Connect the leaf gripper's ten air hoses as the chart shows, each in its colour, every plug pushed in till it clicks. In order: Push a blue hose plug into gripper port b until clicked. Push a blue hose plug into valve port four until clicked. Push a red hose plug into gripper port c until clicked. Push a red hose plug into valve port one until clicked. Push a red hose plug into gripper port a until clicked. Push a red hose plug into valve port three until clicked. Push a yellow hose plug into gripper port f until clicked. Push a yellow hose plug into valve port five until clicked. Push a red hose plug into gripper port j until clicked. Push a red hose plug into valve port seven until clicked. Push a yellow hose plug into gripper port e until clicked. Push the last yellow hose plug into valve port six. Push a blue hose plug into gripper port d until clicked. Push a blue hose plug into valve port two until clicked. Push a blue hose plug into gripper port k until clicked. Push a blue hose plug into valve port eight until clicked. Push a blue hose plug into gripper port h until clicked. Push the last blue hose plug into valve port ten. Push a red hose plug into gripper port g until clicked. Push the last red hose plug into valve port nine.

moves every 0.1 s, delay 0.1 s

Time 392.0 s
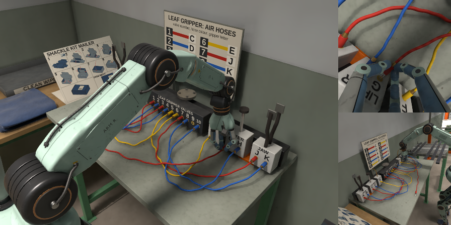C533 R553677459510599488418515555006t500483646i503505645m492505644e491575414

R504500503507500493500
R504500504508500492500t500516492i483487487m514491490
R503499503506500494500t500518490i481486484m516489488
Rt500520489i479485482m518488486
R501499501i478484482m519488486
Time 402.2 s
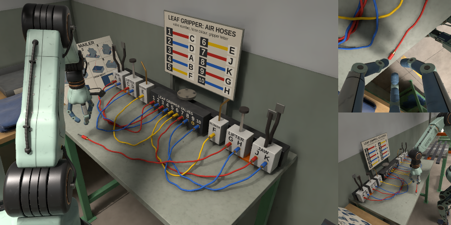C533 R415666489501600497452497412030t500477646i520511647m480512646e429552422

R505531498503497501500
R504525498
R503518500501499500500
R502509500
hold
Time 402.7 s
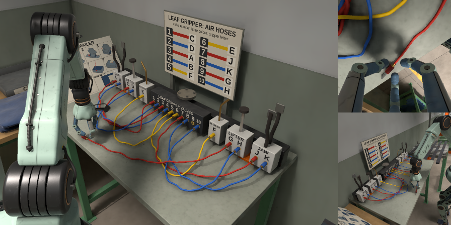C533 R417682488500600500456500410030t500477646i520511647m480512646e430558427

hold
R500500500
R498501500
R491502501
R485504502500499500500
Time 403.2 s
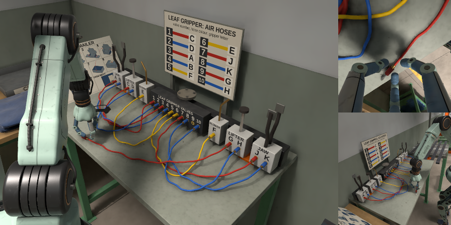C533 R417683488500600500456500410030t500477646i520511647m480512646e430559428

R485505502
R487506502500499500500
R493508501t500505498i493496497m507496497
R498511500t500504500i496498500m503498500
R500509500m503498501
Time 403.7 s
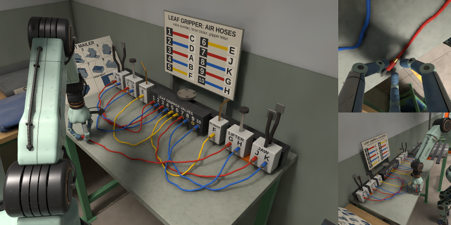C533 R410686489500600500457500410024t500480645i517510645m483510645e426561430

R501506500501500499500t500501500i498499500m501499500
R500504498505500496500t500509496i488493494m512493494
R499503497510500493500t500517492i479487487m521488488
R498502498508500495500t500519490i478486485m522487486
Rt500519490i483487488m514489490
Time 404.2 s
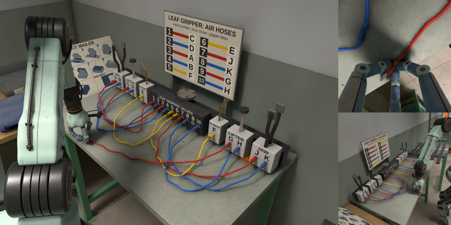C533 R410689488506599509457511410008t500484645i508507643m494506641e424561429

Rt500518491i487489491m507490495
Rt500519490i486487489m507489494
Rt500520489i484486488m509487493
Rm508487492
Ri485485488
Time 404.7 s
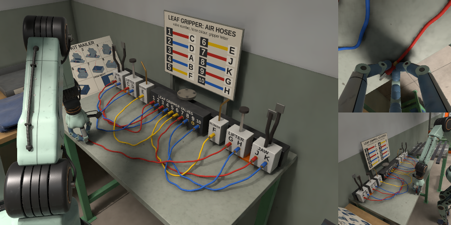C533 R410689488507599510457512410007t500484645i508507643m495506642e424560429

hold
Rm507486492
hold
R500498500t500521488i486484487
R502487498501501500500
R505472496503503500500t500517492i485489489m512490491
R512460493504507501500t500514494i489492492m508493494
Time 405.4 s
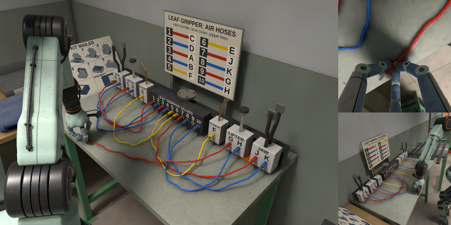C533 R411686488507599511457513411007t500484645i507506643m495506642e424559427

R521454491503512501500
R532458491502516501500t500515493i488490492m509492494
R540465491501520500500t500517491i485489489m511490491
R546469490501523500500t500519489i483487487m513489489
R548473490500525500500t500520489i482487486m514488488
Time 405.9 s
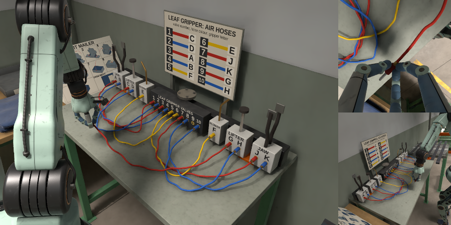C533 R424665484509599515436517425007t500484646i507507644m495507642e433544412

R550478491499526500500
R552482494499527500500
R554488496498529500500
R555494498498529500500
R555501501497529499500
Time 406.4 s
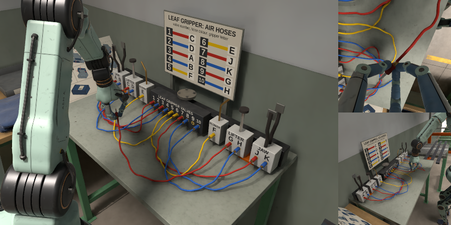C533 R452653479513599508408515465007t500484646i507507643m495507642e442540404

R556507503496529499500
R554514505496528499500
R552518507497526499500
R551522509498525499500
R550524510498524499500
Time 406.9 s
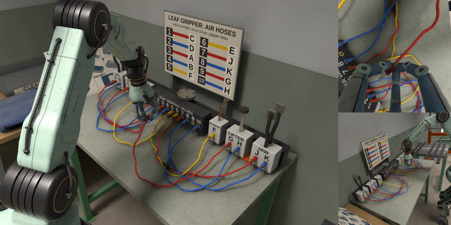C533 R482658481513599495402514516007t500484646i507507643m495507642e454549414

R549525511499521499500
R548526512500519499500
R544525514501517498500
R536523515502513498500
R526519515502508498500
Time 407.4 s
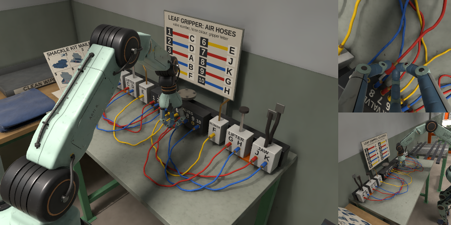C533 R508671487510599488416515552007t500484646i507507643m495507642e469568425

R516514512502503498500
R507507508
R502502503501500499500t500517491i485488488m512490490
Rt500513494i489490492m508492494
hold
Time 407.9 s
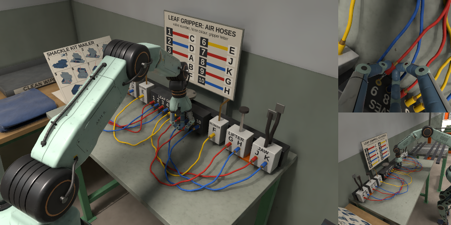C533 R517677492512599489421516559007t500484646i507507643m495507642e473577430

hold
R501499502499497502500t500514493
R502498504497495503500
R503499505
R504500504499499501500
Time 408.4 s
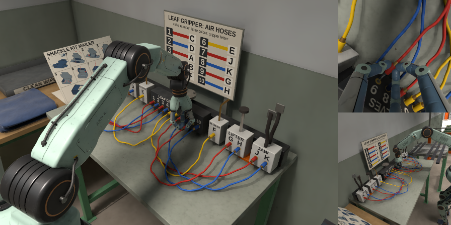C533 R517677493510599488418515556007t500484646i507507643m495506642e474579430

R504500504
R504500503
R504500504501500499500
R504500504503500497500
R503499503505500495500
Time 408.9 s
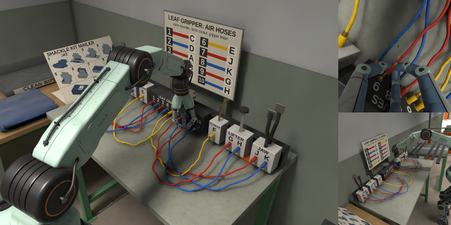C533 R519677495510599488418515555007t500484646i507507643m495506642e475582432

R502499502507500492500
R503499503510500489500t500515492i488490491m509491493
R503500503512499488500t500517491i485488489m511490491
R502499503508499492500t500519490i482487486m513488489
R501499502503500497500t500519489i481487485m514487488
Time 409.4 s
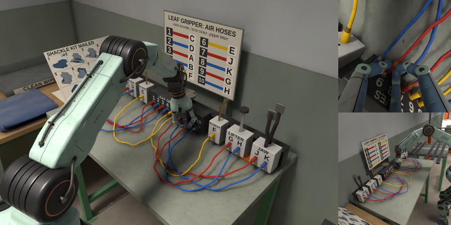C533 R521677496525597502420519557007t500484646i508507644m496507642e471573428

hold
Ri482487486
Rt500515492i486490490m511490491
R500500500t500505498i495496497m504496497
R499500499501500499500t500499500i501500500m499500500
R499500499503500497500t500497500i503501500m497502500
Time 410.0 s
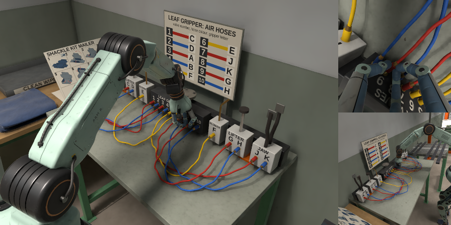C533 R521677497527596505421520558007t500484646i507507643m495507642e471571427

R499501499504500496500t500495500i504502500m496503500
R498501498505500495500
R498501498506501494500t500499500i503501500
R498502498507501493500
R498502498507500493500t500501500
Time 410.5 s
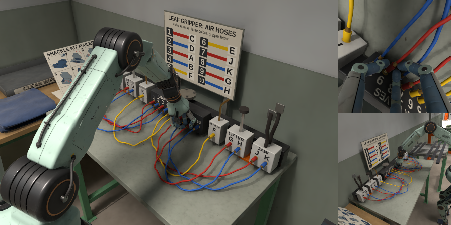C533 R521677496535593512423521560017t500479646i511509644m491510642e469567425

R498501498505500495500
R498501499504500497500i501501501m498500501
Rt500499500i504501502m494501502
R500500500501500499500t500498500i507502503m492501503
R500500500i508502503m493501503
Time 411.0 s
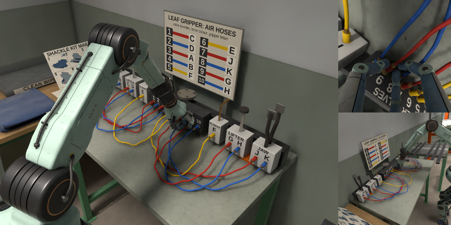C533 R520678496543588520425522562018t500479646i513510644m489510643e467564424

Rt500504500i501499502m499498502
Rt500504500i498498501
Rt500504500i496498500
Rt500504501i495497500m503498501
Ri495497500m503498501
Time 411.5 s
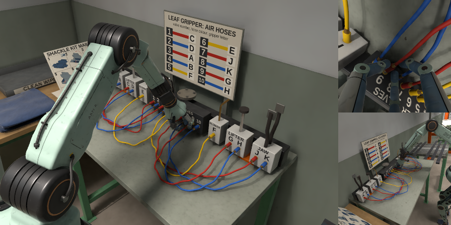C533 R520678496543588521425522562020t500482646i516509647m485509646e467564424

Rt500499500i495497500m504498500
Ri499499499m505497499
Rt500508497i492495496m507496496
Rt500521491i479488485m520488486
Rt500530483i469482474m530482474
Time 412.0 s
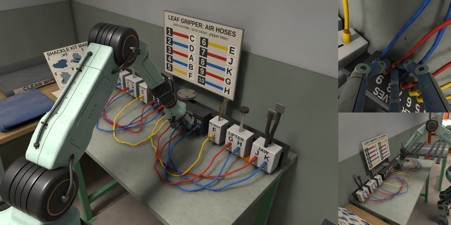C533 R520678496543588521425522562013t500482647i512507647m490506646e467564424

Rt500524487i476484481m523485482
hold
hold
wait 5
R502501502499501500500
R503501503
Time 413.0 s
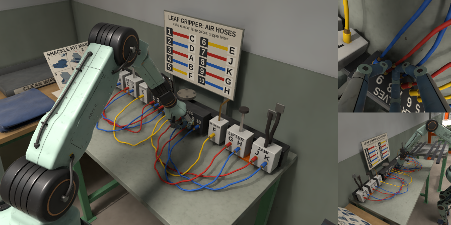C533 R520678496543588520425522562006t500485647i505507644m494507644e467564424

R505500505500501501500t500524485i479484481m522483481
R506501506501501501500t500527483i476482477m525482477
R507501507502502500500t500530481i473480474m527480474
R508501508t500530480i471480472m528479472
R509501510501501500500t500530480
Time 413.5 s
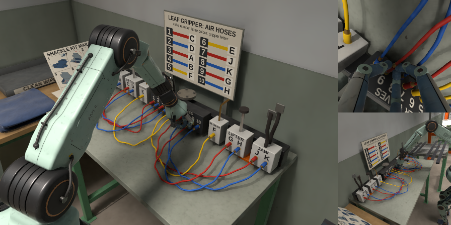C533 R521678496543588519427521565005t500486646i506507644m496508644e467566425

R510501511501501501500
R511502510501501500500
R509501509
R507501508501500500500
hold
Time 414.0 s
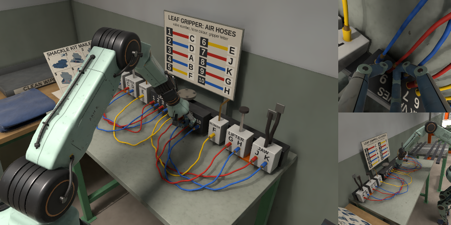C533 R523678498543588518428521567005t500486646i506507644m496508644e468568426

hold
R502502503
R498502499
R497502499
R498502499i471480472m528480472
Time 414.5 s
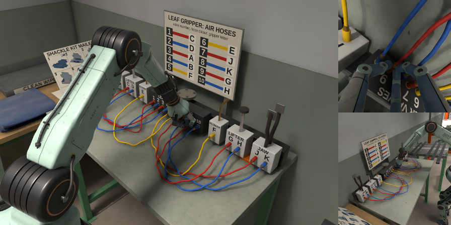C533 R523678498543588519428520567005t500486646i505507644m495508644e468567425

Rt500522487i480485482m520485482
R499501500t500505496i498495496m502495496
Rt500493500i513504502m487504502
R499501499t500492501i515505503m486504503
R498501497t500493501i516505504m487504503
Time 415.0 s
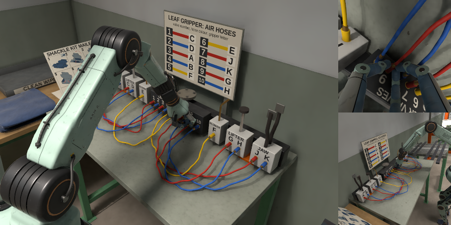C533 R523678498543588519428520567013t500481646i510508644m490508644e468567425

R497500497i512505503m491503502
R496499497t500498500i509504501m493502501
R496499497i506503501m494501501
R498499498t500501500m498501500
Ri501501501m501500500
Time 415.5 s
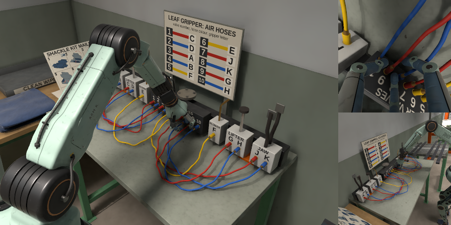C533 R521678496543588519428520567034t500476646i524512647m478512647e467565425

Ri500501500
Ri498500500
R499498500t500493500i504504500m495503500
R497488497501500499500i505505500
R494477494t500494500
R489468489500500501500i503503499
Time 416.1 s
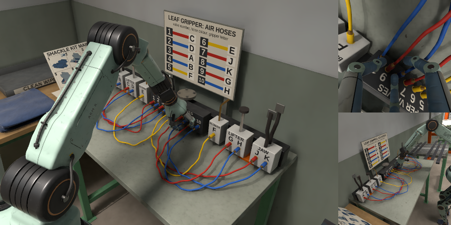C533 R520674496544588520428520567043t500471647i527516647m475514647e467563423

R484463485498501503500i499499499
R480464481495502505500
R477468478492502508500i498498500
R475471476491502512500
R475473475491502514500
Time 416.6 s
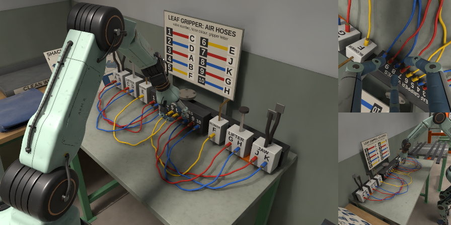C533 R510656486536593513428519567045t500470647i527516646m474515647e460550412

R476475475492501515500
R477476477494500516500
R478478478496499515500
R479480479497499513500
R483484483498499510500
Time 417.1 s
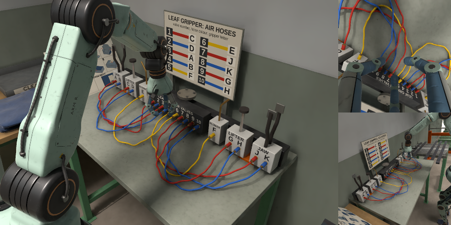C533 R496643473511599503425506566044t500470647i527515646m474515647e457542402

R488488488498499507500
R494494494499500504500
R498498498
hold
hold
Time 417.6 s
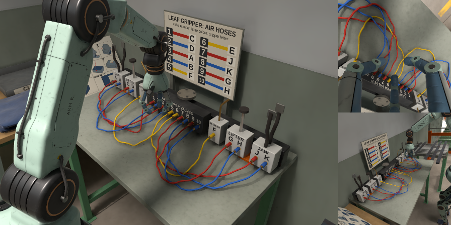C533 R492639468502600501424501565044t500470647i527515646m474515647e456539397

hold
hold
hold
hold
hold
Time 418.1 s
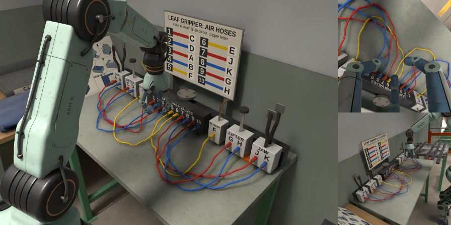C533 R492639468502600501424501565044t500470647i527515646m474515647e456539397

hold
